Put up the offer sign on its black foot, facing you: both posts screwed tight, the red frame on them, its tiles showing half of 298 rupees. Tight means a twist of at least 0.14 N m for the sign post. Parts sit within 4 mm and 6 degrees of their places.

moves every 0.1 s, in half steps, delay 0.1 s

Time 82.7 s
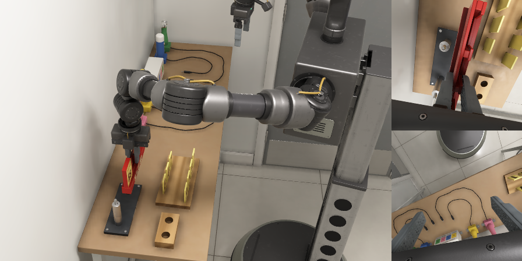C540 R544708627500600500469500405110e582624678 L453761517500600501599500489014e496671477

L456518465
L461518469
L470518476
L483518486
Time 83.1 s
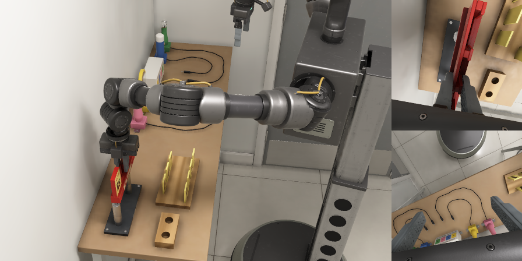C540 R543708626500600500469500405110e582624678 L445765511501600500599499489014e494674480

L495518494
L500518500
L502514501
L500508500
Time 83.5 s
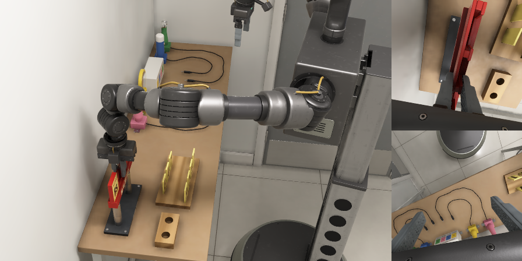C540 R544708626500600500469500405110e582624678 L444768510500600500599500489014e493677480

hold
hold
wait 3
L501496503
hold
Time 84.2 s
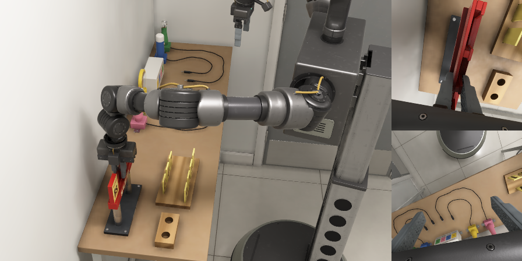C540 R543708626500600500469500405110e582624678 L444769510500600500599500489014e493677480

hold
hold
L502506501
L502514501
L502518501
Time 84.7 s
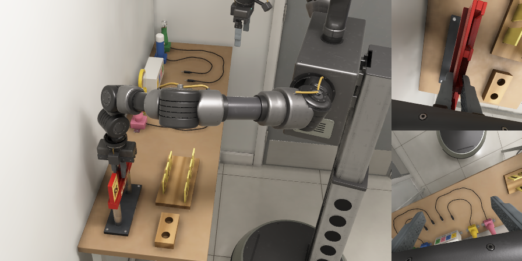C540 R544708626500600500469500405110e582624678 L444770510500600499599500489014e493678480

L501516503
hold
hold
hold
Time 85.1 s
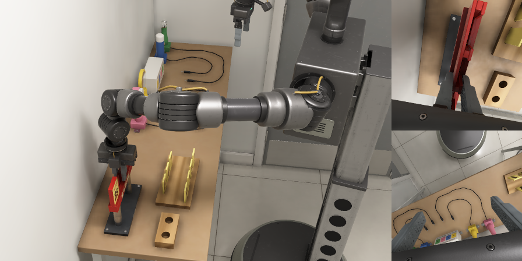C540 R544708626500600500469500405110e582624678 L444772510500600500599500489014e493679480

hold
L501500503500500500520
hold
hold
hold
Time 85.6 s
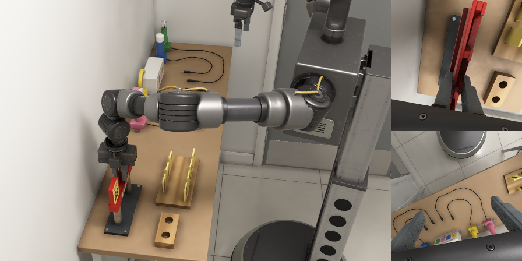C540 R544708626500600500469500405110e582624678 L445772510500600500599500489031e493679480

hold
hold
hold
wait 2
L500478500
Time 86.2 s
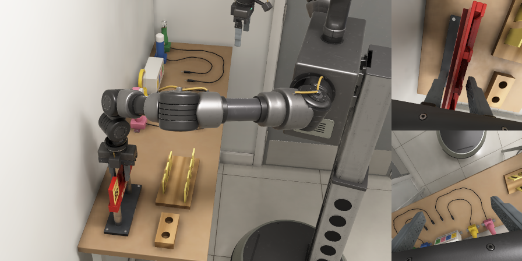C540 R544708626500600500469500405110e582624678 L445772510500600500599500489034e493679480

L500454500
L502436501
L508434502
L527442515
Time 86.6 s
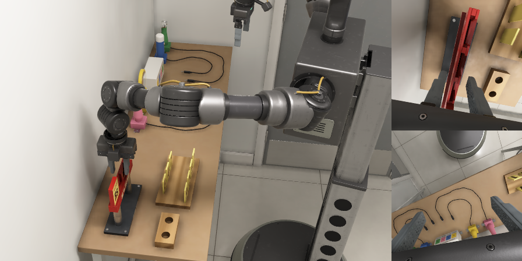C540 R544708626500600500469500405110e582624678 L445762510500600500599500489034e495673479

L550460528500500500494
L575484540
L590502549500500500493
L598514556
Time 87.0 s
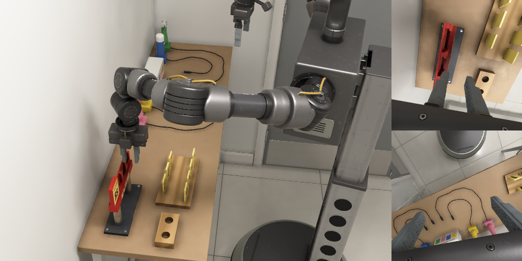C540 R544708626500600500469500405110e582624678 L458757518499600500599501489025e498669474

L595522557
L593526564
L589524572
L583524578
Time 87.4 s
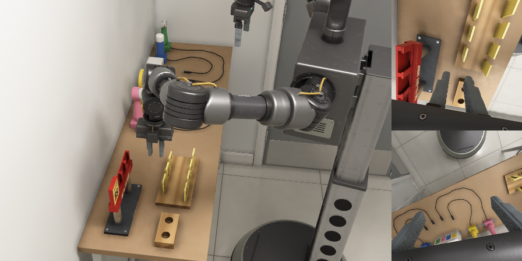C540 R544708626500600500469500405110e582624678 L476762530499600500599501489025e496671476

L577524583e477504566
L571524587
L566526590
L559530592501502498500
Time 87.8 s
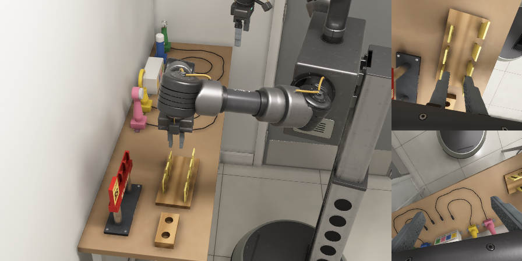C540 R544708626500600500469500405110e582624678 L491767547499600500599501489025e491673491

L556538589
L546550573
L536560553
L518560529e493540544
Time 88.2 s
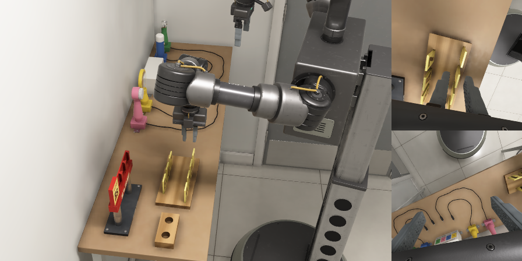C540 R544708627500600500469500405110e582624678 L500776562500600499599500488025e488680509

L508552509
L500530500
L501512498
hold
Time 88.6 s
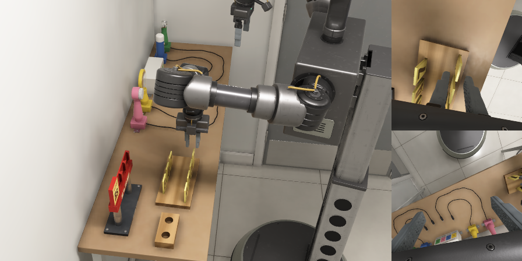C540 R543708626500600500469500405110e582624678 L501783563500600500599500489025e487684512

hold
L503516499
L505534497500502500500
L507548498
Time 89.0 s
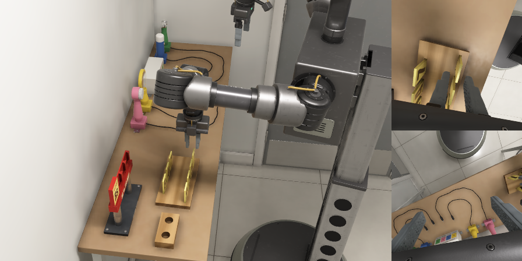C540 R544708627500600500469500405110e582624678 L502786563500600500599500488025e487687512

L504548499500502500500
L503542499
L502534501
L502520501
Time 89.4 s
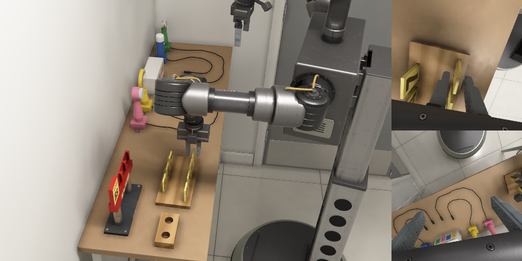C540 R544708626500600500469500405110e582624678 L502795563500600500599500487025e487694513

hold
hold
L501500498500500500475
hold
hold
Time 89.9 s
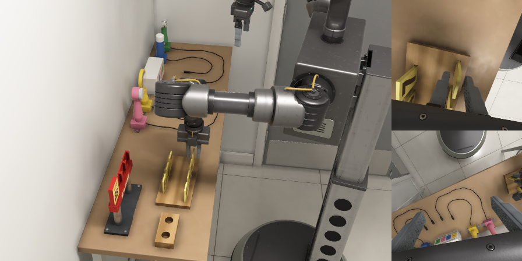C540 R544708626500600500469500405110e582624678 L502796562500600500599500487020e487695513

hold
hold
hold
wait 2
L500474500
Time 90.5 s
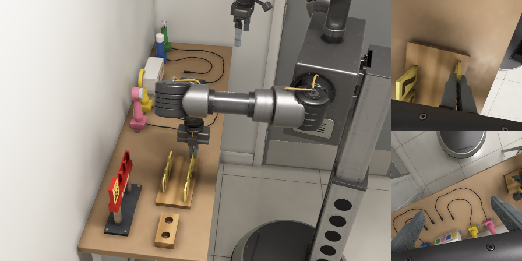C540 R544708626500600500469500405110e582624678 L502796562500600500599500487004e487695513

L500446500
L498414499
L496394499
L489382495e515406478
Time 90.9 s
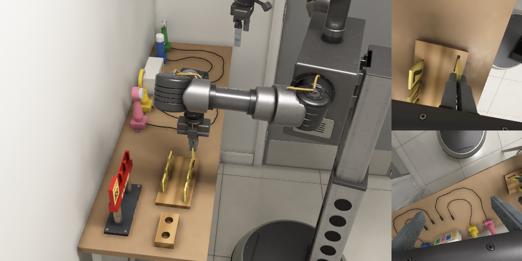C540 R544708626500600500469500405110e582624678 L502781562500600500599500487004e488684510

L483378488e521402467
L470382480e525410460
L460390475500498500500
L444402466e532424451
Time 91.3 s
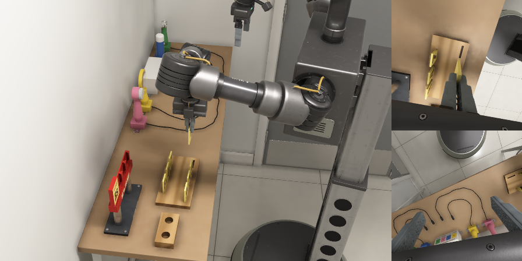C540 R544708627500600500469500405110e582624678 L496758559500600500599500488004e492666502

L430416455e534430452
L414438446e527452452
L406456439
L404468431
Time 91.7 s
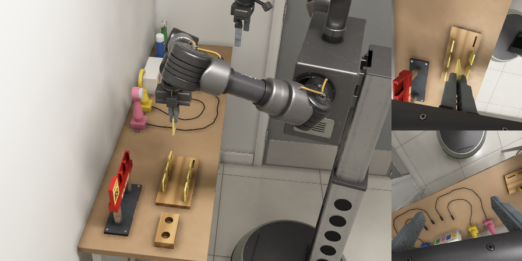C540 R544708626500600500469500405110e582624678 L481744549500600500599500488004e497656493

L406470425
L412470418
L420468414
L426468408499498502500
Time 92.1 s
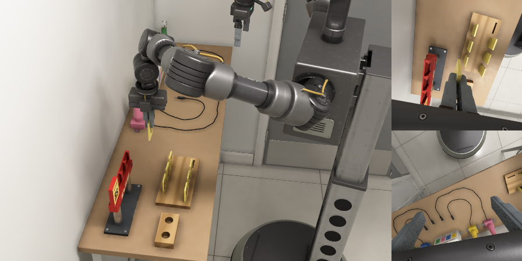C540 R543708626500600500469500405110e582624678 L463738533500600500599500488004e500655485

L430470403
L435474398e512490483
L437482399
L446498410
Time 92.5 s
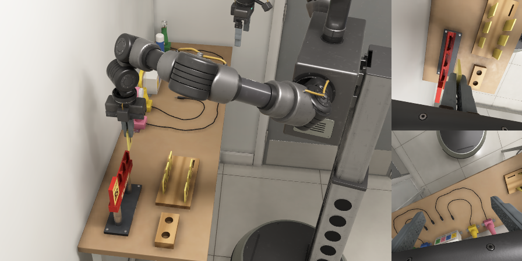C540 R544708626500600500469500405110e582624678 L450733514500600501599500489004e502654481

L456518426
L474538456
L489546482
L497536497
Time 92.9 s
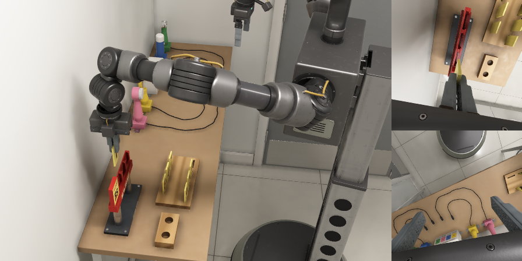C540 R543708626500600500469500405110e582624678 L444739503500600500599500489004e500658479

L501520503
L501506503
hold
hold
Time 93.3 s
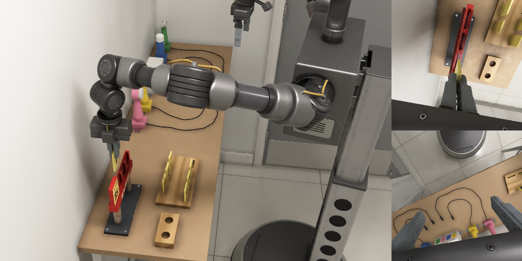C540 R544708626500600500469500405110e582624678 L444741503499600500599501489004e500660479

L500502500
hold
hold
hold
L502518501500498500500
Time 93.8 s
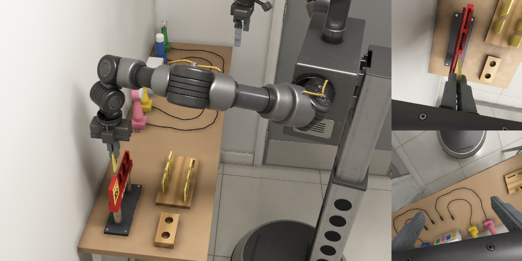C540 R544708626500600500469500405110e582624678 L444742503500600500599500489004e500660479

L504536501
L502548501499498497500
L500544500
L500536500500498500500
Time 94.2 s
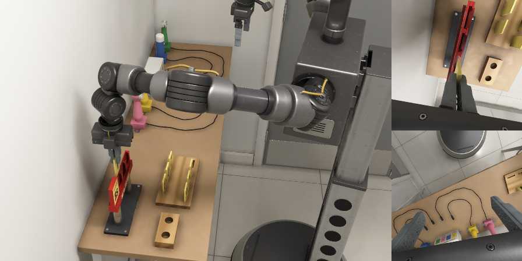C540 R544708626500600500469500405110e582624678 L444750504501600499600499490004e498664478

L502524501
L502518501
L502516501
hold
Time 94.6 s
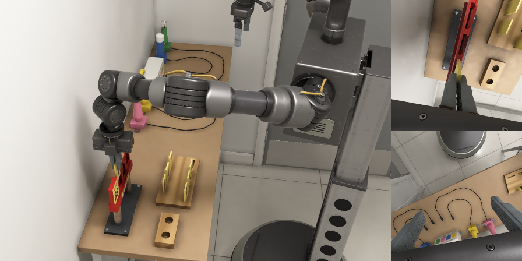C540 R544708626500600500469500405110e582624678 L444754504500600500600500491004e497667477

hold
hold
hold
hold
L502512501
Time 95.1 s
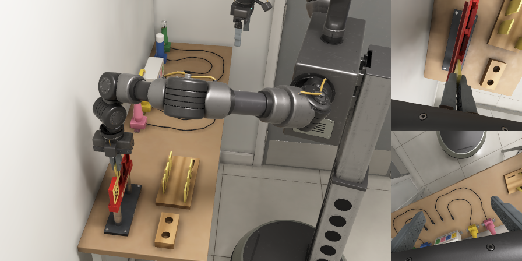C540 R544708626500600500469500405110e582624678 L444755504500600500600500491004e497667477

L500526500e493524496
L500538500e491532495
L500536500e493526496
L500530500e494520498
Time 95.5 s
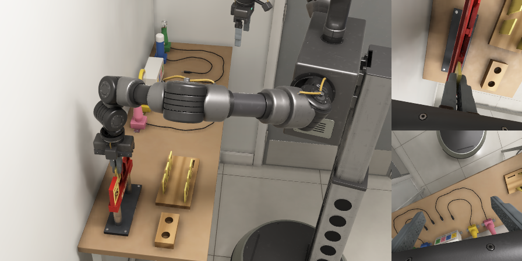C540 R544708626500600500469500405110e582624678 L444760504500600500600500491004e496672476

L502520501
hold
hold
hold
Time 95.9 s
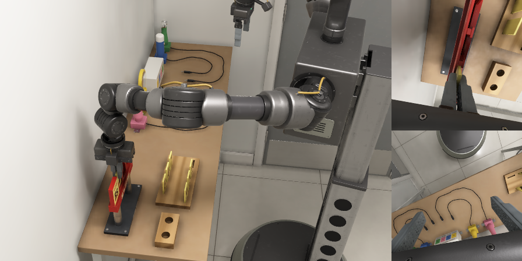C540 R544708626500600500469500405110e582624678 L444763504500600500600500491004e496674476

L502502501501500498518
hold
hold
hold
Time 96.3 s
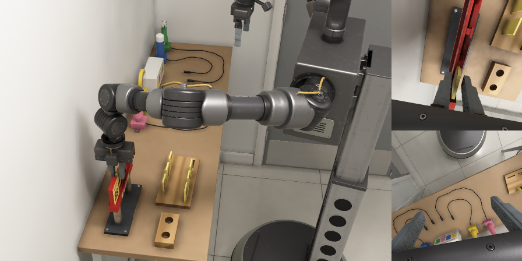C540 R544708626500600500469500405110e582624678 L444764504501600500600499491022e496674476

hold
hold
L500478500
L500456500
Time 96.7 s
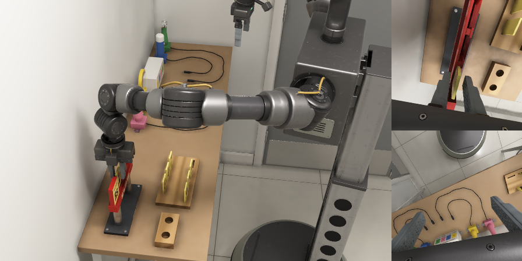C540 R544708626500600500469500405110e582624678 L444763504501600500600499491022e496673476

L503442505
L509446511
L527466529
L543488549500502500503
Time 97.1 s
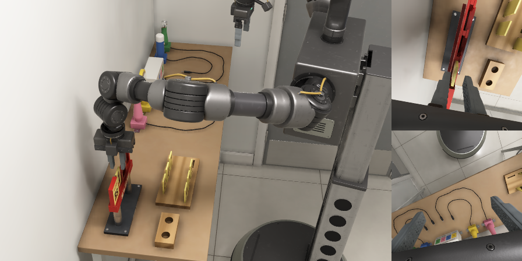C540 R544708626500600500469500405110e582624678 L446753506500600500600500491022e497668476

L559512566
L565526575500502500500
L571538576
L569540576500502500500
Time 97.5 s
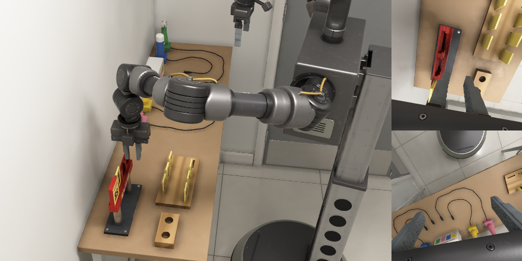C540 R544708626500600500469500405110e582624678 L458757520500600500599500490025e497669476

L569546576e484516531
L565548575501502498500
L565554573501502498500
L560556569
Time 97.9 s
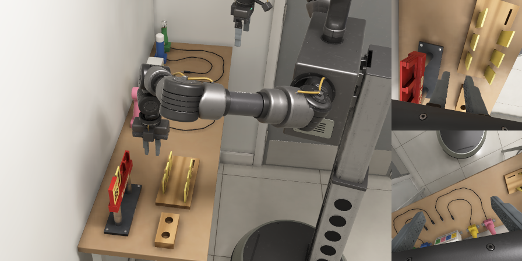C540 R544708626500600500469500405110e582624678 L472766535500600499599500488025e493673483

L551564558502502501500
L538568541
L519562520
L508552509
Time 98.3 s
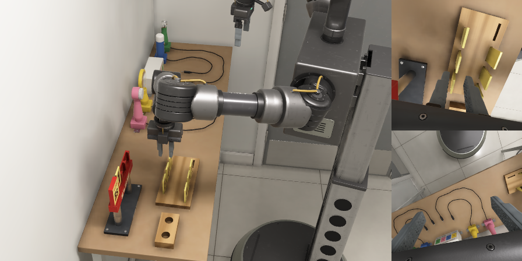C540 R544708627500600500469500405110e582624678 L480779544500600500599500487025e490681491

L500530500
L501512498
hold
hold
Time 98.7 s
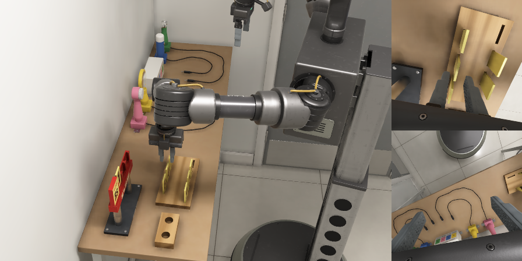C540 R544708626500600500469500405110e582624678 L480783544500600500599500488025e489684491

hold
L500516500
L500534500498502499500
L500548500e494526513
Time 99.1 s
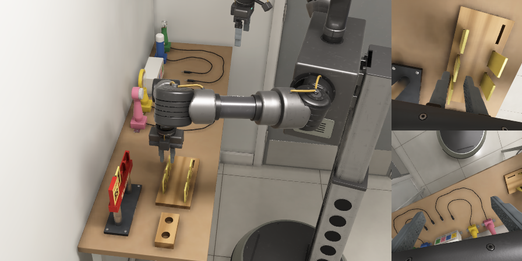C540 R544708626500600500469500405110e582624678 L480786544500600500599500487025e489686492

L500548500e495526511
L500542500
L500534500
L500520500
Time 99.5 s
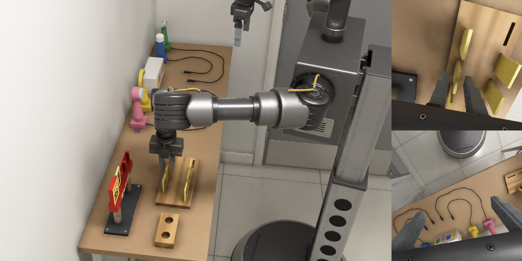C540 R544708626500600500469500405110e581624678 L479795544501600499599499487025e488691494

hold
hold
L502500501502500501475
hold
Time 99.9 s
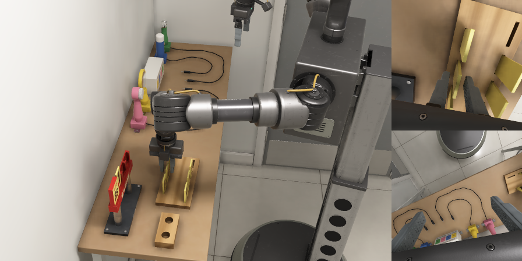C540 R544708626500600500469500405110e581624678 L480796544500600500599500487025e488692494

L500500500500500500500
hold
hold
hold
